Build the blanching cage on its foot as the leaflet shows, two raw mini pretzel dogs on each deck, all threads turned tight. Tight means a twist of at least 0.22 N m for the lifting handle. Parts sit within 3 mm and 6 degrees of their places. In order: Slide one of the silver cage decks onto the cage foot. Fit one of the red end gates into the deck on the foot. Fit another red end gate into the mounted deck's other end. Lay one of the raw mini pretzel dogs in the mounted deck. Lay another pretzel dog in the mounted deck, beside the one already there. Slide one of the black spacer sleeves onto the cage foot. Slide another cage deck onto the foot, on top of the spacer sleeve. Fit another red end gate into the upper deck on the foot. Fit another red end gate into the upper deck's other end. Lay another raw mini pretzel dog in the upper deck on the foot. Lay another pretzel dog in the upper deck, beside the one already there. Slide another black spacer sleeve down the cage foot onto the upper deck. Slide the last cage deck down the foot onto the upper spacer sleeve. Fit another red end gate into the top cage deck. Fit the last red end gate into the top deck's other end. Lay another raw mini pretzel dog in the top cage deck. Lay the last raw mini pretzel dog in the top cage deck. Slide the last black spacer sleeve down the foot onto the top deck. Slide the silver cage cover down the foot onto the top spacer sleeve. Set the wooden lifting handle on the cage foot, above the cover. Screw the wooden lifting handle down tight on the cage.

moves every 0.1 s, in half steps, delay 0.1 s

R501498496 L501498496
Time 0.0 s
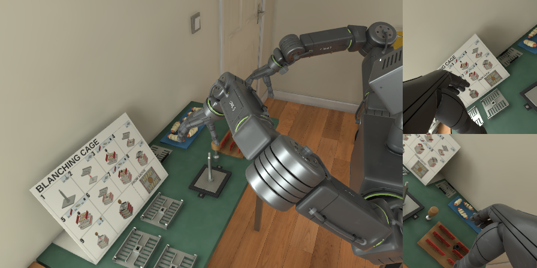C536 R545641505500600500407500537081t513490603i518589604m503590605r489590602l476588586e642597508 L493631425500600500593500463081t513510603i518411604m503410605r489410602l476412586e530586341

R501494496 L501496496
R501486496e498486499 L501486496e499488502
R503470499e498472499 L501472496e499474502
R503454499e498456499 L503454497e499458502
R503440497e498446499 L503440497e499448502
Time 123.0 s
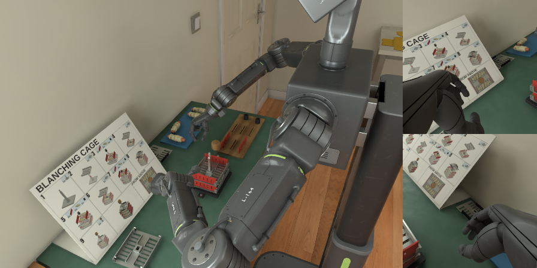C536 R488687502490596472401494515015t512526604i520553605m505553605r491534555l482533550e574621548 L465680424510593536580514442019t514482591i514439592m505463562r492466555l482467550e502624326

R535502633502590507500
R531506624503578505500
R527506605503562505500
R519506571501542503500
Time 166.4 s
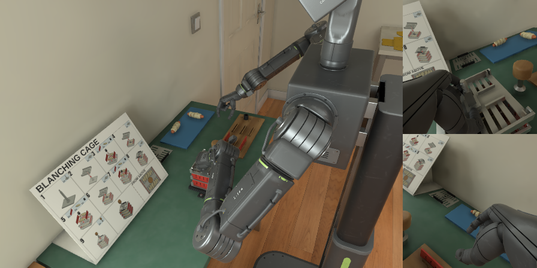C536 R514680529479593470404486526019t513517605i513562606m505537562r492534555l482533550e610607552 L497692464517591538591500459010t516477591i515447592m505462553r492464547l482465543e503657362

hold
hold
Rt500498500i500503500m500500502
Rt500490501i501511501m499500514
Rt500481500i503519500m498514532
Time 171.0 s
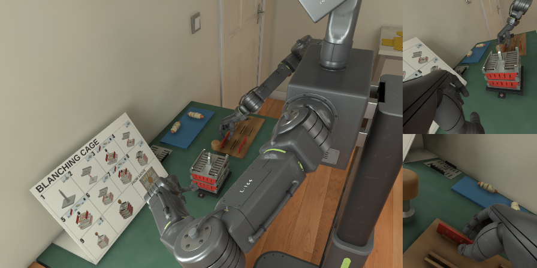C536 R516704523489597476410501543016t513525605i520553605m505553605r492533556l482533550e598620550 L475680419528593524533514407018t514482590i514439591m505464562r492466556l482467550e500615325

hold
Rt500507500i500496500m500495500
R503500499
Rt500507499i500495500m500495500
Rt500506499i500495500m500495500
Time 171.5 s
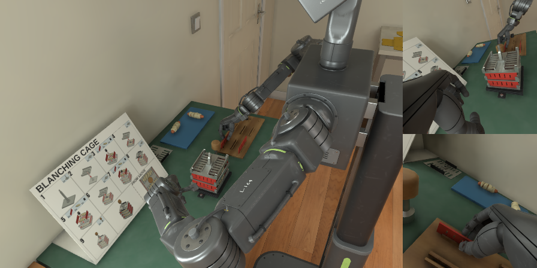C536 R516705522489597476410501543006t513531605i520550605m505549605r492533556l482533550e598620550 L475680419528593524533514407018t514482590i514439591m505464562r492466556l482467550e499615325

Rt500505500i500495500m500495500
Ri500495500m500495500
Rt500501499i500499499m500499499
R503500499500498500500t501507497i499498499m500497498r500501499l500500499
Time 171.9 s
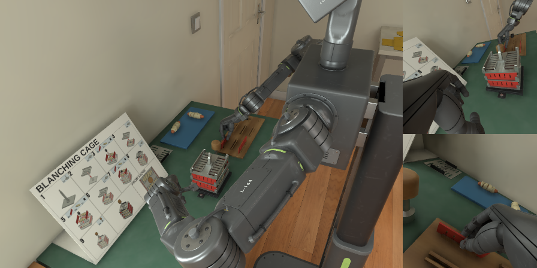C536 R516704522489597476410501543000t513533605i520546606m505546606r492533556l482533550e598620550 L475680419528593524533514407018t514482590i514439591m505464562r492466556l482467550e499615325

R501490498r500500497l501500498
R501470498500494500500i499497499
R500448487500482500500r500500498l501500498
R499428470500462500500t500506498r500500498l500500498
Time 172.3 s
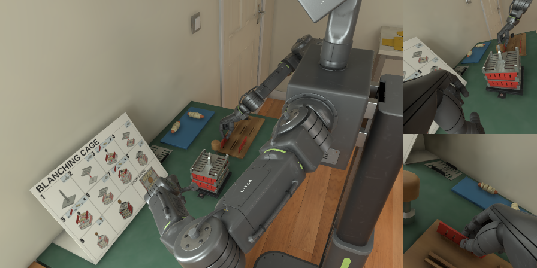C536 R516702522490597476409501542000t513534604i520546605m506546605r492533553l482533548e599620551 L475680419528593524533514407018t514482590i514439591m505464562r492466556l482467550e499615325

R497416451500440500500r500500498l500500498e496440513
R496414436499424502500e477436512
R491418424499414502500
R488426420499412502500
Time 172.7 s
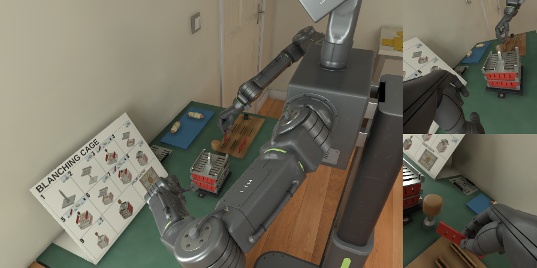C536 R516690515498597474401501512000t513534604i520546605m506546605r492533551l482533546e599612552 L476680419528593524533514407018t514482590i514439591m505464562r492466556l482467550e499615325

R483432417500410500500m499496498r500501499l500501499e425444503
R479440415500410500500
R472448411498408499500
R468456405498408499500
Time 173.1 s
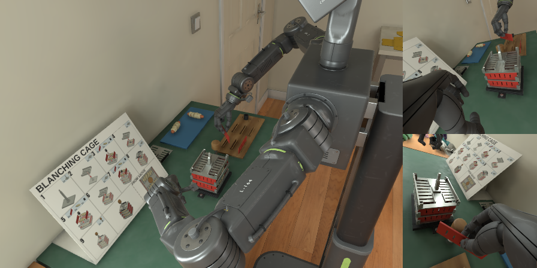C536 R513680503510597477406501465000t513534604i520546605m505546605r492534550l482534545e589603553 L475680419528593524533514407018t514482590i514439591m505464562r492466556l482467550e499615325

R461466399496408501500
R458480396496410501500
R458498402497420501500
R463516412497432501500
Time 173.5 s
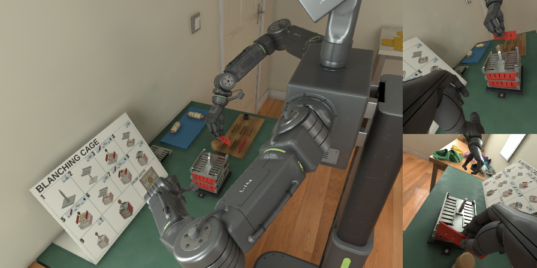C536 R507676488520597483434501425000t513534604i520546605m505546605r492534550l482534545e572603550 L475680419528593524533514407018t514482590i514439591m505464562r492466556l482467550e499615325

R474520433497450501500e415528458
R486516460e445520469
R495508482499486502500
hold
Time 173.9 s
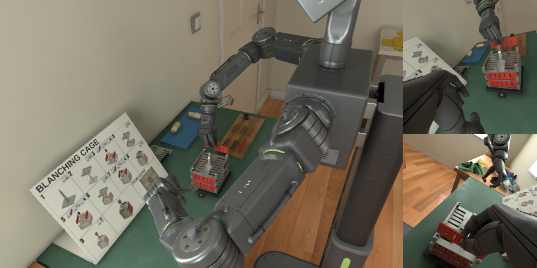C536 R503678478524596488456500410000t513534604i520546605m505546605r492534550l482534545e558608544 L475680419528593524533514407018t514482590i514439591m505464562r492466556l482467550e500615325

hold
hold
hold
Rm500497499r500501499l501500501
hold
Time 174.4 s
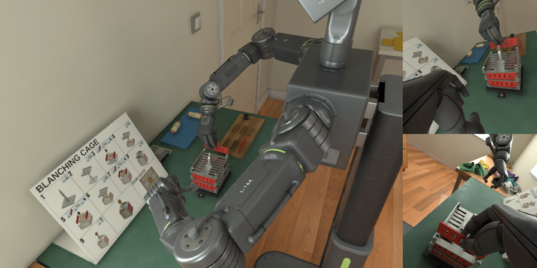C536 R503679477523597489457500410000t513534604i520546605m505546605r492534550l482534545e557608543 L475680419528593524533514407018t514482590i514439591m505464562r492466556l482467550e500615325

hold
hold
hold
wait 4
R501502503494496504500
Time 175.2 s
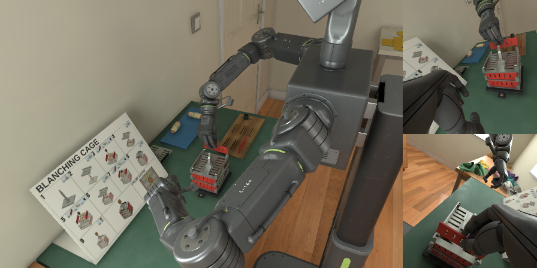C536 R503679477523597489457500410000t513534604i520546605m505546606r492535550l483534546e557608543 L475680419528593524533514407018t514482590i514439591m505464562r492466556l482467550e500615325

R501506504489492507500
R500510506489492507500
R503512505
R503512503497498503500
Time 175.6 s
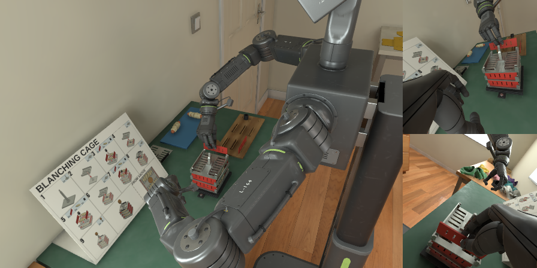C536 R502680478521597485460495408000t513534604i520546605m505546606r492535550l483534546e558611543 L475680419528593524533514407018t514482590i514439591m505464562r492466556l482467550e500615325

R502512501
R502512501
R503514499
R504514499500502500500
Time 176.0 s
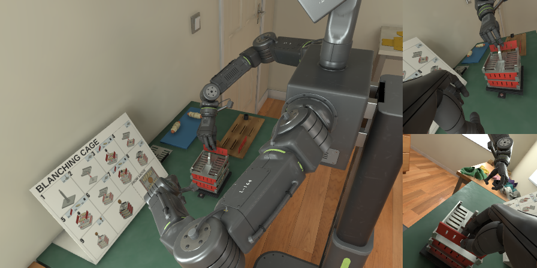C536 R502682478520597484461493408000t513534604i520546605m505546606r492535550l483534546e558613543 L475680419528593524533514407018t514482590i514439591m505464562r492466556l482467550e500615325

R504514499500506500500
R506510500500508500500
R506506500500508500500
hold
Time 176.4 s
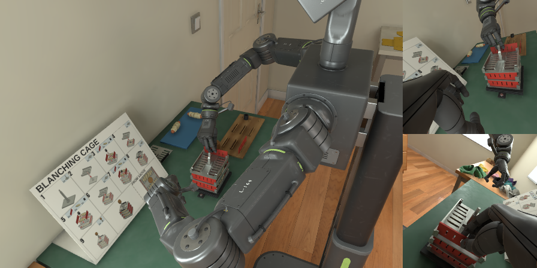C536 R502684478520597484458493409000t513534604i520546605m505546606r492535550l483534546e558614543 L475680419528593524533514407018t514482590i514439591m505464562r492466556l482467550e500615325

R504502499
hold
hold
hold
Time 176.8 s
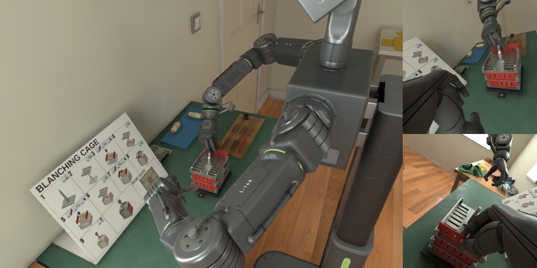C536 R503685478520597483457493410000t513534604i520546605m505546606r492535550l483534546e559614543 L475680419528593524533514407018t514482590i514439591m505464562r492466556l482467550e500615325

hold
Rt500503499i500498499m500498499
R502496501t499500500i500499500m500499500
Rt500499500i500501500m500501500
R502492501t500499500i500502500m500502500
